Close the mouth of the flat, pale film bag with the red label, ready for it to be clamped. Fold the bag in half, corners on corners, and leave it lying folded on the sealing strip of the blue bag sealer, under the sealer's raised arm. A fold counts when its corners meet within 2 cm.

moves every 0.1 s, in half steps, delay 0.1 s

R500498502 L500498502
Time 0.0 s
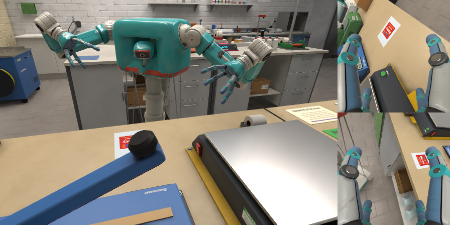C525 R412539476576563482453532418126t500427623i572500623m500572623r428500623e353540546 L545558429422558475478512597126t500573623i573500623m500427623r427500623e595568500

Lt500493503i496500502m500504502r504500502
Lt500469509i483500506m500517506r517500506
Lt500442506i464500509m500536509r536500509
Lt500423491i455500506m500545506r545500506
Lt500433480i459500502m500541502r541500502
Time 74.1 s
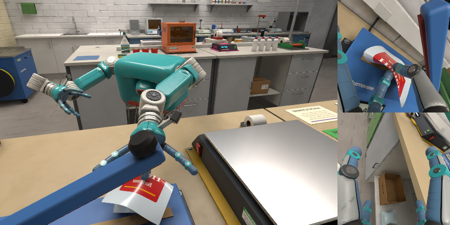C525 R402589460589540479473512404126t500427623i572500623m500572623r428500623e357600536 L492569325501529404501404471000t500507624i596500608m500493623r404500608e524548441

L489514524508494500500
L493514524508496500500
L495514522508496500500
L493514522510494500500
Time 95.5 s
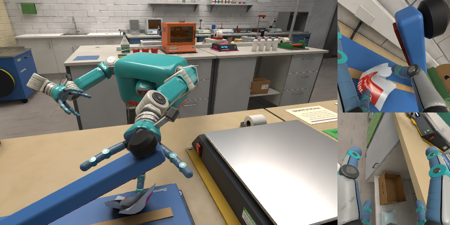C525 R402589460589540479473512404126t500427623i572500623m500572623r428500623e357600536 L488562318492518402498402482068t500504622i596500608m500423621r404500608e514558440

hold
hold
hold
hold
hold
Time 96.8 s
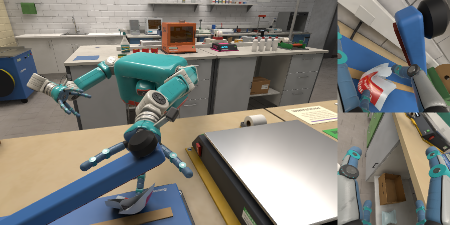C525 R402589460589540479473512404126t500427623i572500623m500572623r428500623e357600536 L488562318492518402498402482068t500504622i596500608m500423621r404500608e514558440

hold
hold
hold
hold
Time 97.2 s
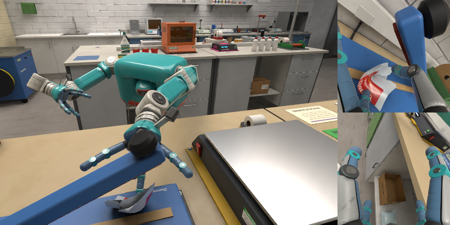C525 R402589460589540479473512404126t500427623i572500623m500572623r428500623e357600536 L488562318492518402498402482068t500504622i596500608m500423621r404500608e514558440

hold
hold
hold
hold
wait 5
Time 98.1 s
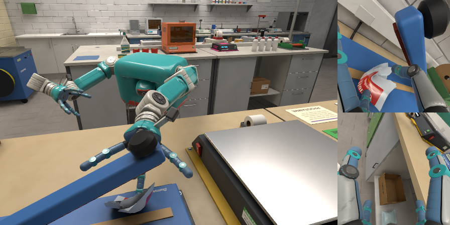C525 R402589460589540479473512404126t500427623i572500623m500572623r428500623e357600536 L488562318492518402498402482068t500504622i596500608m500423621r404500608e514558440

hold
hold
hold
hold
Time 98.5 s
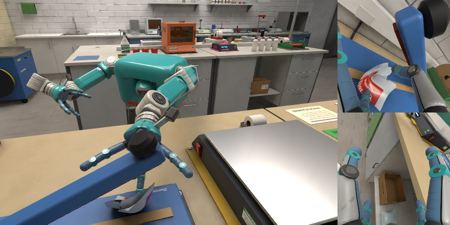C525 R402589460589540479473512404126t500427623i572500623m500572623r428500623e357600536 L488562318492518402498402482068t500504622i596500608m500423621r404500608e514558440

hold
hold
hold
L498494510
L497492518502500500500
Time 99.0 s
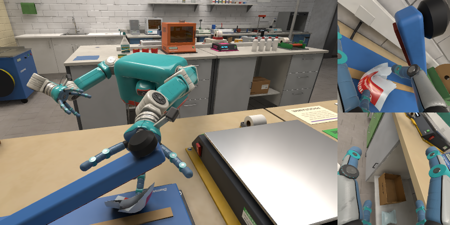C525 R402589460589540479473512404126t500427623i572500623m500572623r428500623e357600536 L488562318492518402498402482068t500504622i596500608m500423621r404500608e514558440

L503488520
L501484516
L502476512
L500470510
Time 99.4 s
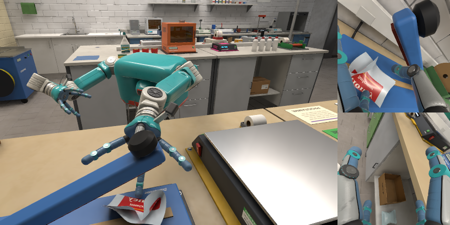C525 R402589460589540479473512404126t500427623i572500623m500572623r428500623e357600536 L488561321492519402498402481069t500504622i596500608m500421621r404500608e521550440

L502478506
hold
hold
hold
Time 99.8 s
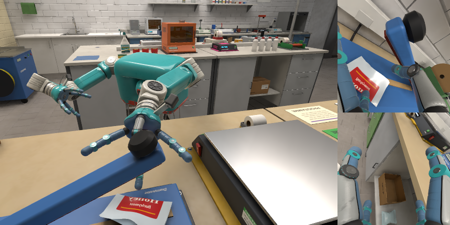C525 R402589460589540479473512404126t500427623i572500623m500572623r428500623e357600536 L488557322492519402498402481069t500504622i596500608m500421620r404500608e522548441

hold
hold
hold
hold
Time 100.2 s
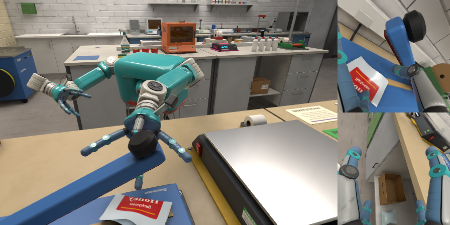C525 R402589460589540479473512404126t500427623i572500623m500572623r428500623e357600536 L488557322492519402498402481069t500504622i596500608m500421620r404500608e522548441

L501488532508500500500e530456513
L501480564516500499500
L507470584520500499500
L502472592526500499500
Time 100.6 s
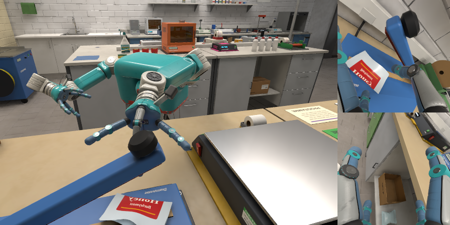C525 R402589461589540479473512404126t500427623i572500623m500572623r428500623e357600536 L488555331492526404498403474069t500504621i596500608m500421620r404500608e528539443

L498470600530500497500
L498466606534500495500
L498464606538500497500
L496466604538500497500e523458533
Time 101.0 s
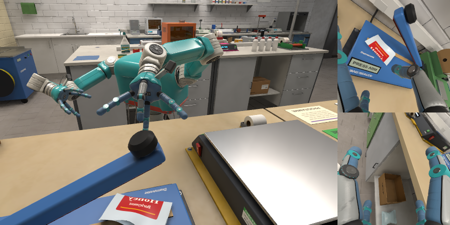C525 R402589461590540479473512404126t500427623i572500623m500572623r428500623e357600536 L488549352493547412496412453070t500504621i596500608m500421620r404500608e541527451

L497472586532502497500
L498482546
L500494512
hold
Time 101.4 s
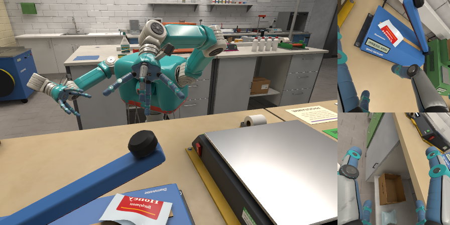C525 R402589461589540479473512404126t500427623i572500623m500572623r428500623e357600536 L487545366493562422495421439070t500504621i596500608m500421620r404500608e545520456

hold
hold
hold
hold
hold
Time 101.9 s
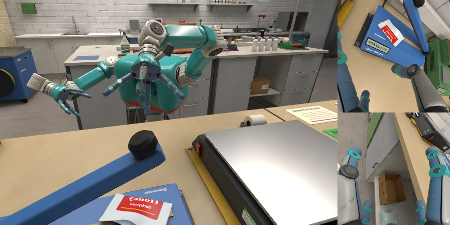C525 R402589460589540479473512404126t500427623i572500623m500572623r428500623e357600536 L487545366493562422495421438070t500504621i596500608m500421620r404500608e545520456

hold
hold
hold
hold
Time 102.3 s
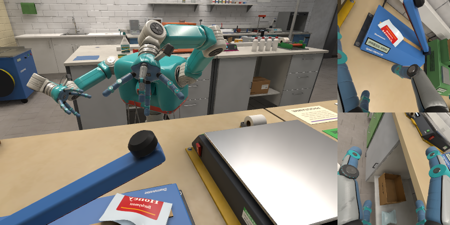C525 R402589460589540479473512404126t500427623i572500623m500572623r428500623e357600536 L487545366493562422495421438070t500504621i596500608m500421620r404500608e545521456

hold
hold
hold
hold
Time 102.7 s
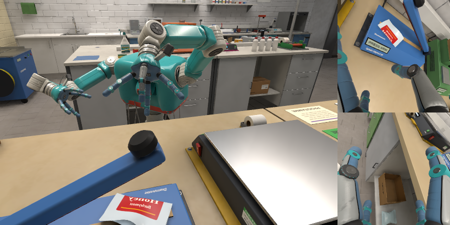C525 R402589460589540479473512404126t500427623i572500623m500572623r428500623e357600536 L487545366493562422495421438070t500504621i596500608m500421620r404500608e545521456

done
